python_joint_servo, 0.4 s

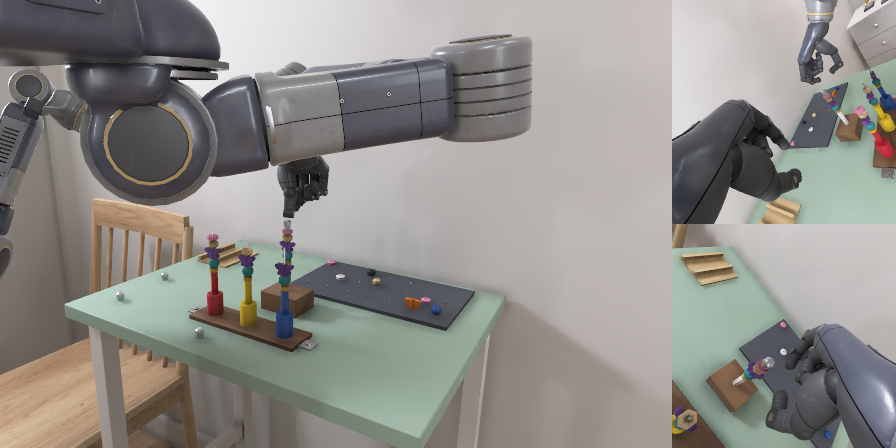R joints 47 100 -87 115 70 -64 54, 465 -94 185, 2 1 -100, 93 37 2, 15, tips 17 26 106, 17 68 108, 6 43 74, -10 40 66, -21 39 59. L joints 57 40 -28 121 86 -98 -23, 400 184 242, 25 -36 -90, -51 74 -44, 14, tips 15 -27 125, 15 -68 126, 6 -44 74, -10 -40 66, -22 -39 60. Torso joints 530. Base. Camera -215 -558 391, 84 47 -26, 49 -87 2
right.servo_j([0.815, 1.740, -1.514, 2.013, 1.220, -1.115, 0.949])
right.gripper.move(0.015)
right.move_thumb(0.017, 0.026, 0.106)
right.move_index(0.017, 0.068, 0.108)
right.move_middle(0.006, 0.043, 0.074)
right.move_ring(-0.010, 0.040, 0.066)
right.move_little(-0.021, 0.039, 0.059)
left.servo_j([0.997, 0.695, -0.495, 2.109, 1.502, -1.717, -0.409])
left.gripper.move(0.014)
left.move_thumb(0.015, -0.027, 0.125)
left.move_index(0.015, -0.068, 0.126)
left.move_middle(0.006, -0.044, 0.074)
left.move_ring(-0.010, -0.040, 0.066)
left.move_little(-0.022, -0.039, 0.060)
torso.move(0.530)
base.move(0.000, 0.000, 0.000)

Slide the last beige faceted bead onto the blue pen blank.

right.servo_j([0.737, 1.647, -1.634, 1.716, 1.106, -1.056, 0.946])
right.move_little(-0.022, 0.039, 0.059)
left.servo_j([0.998, 0.693, -0.495, 2.109, 1.502, -1.718, -0.409])
left.move_index(0.015, -0.067, 0.125)
left.move_middle(0.006, -0.043, 0.074)
left.move_little(-0.021, -0.039, 0.060)
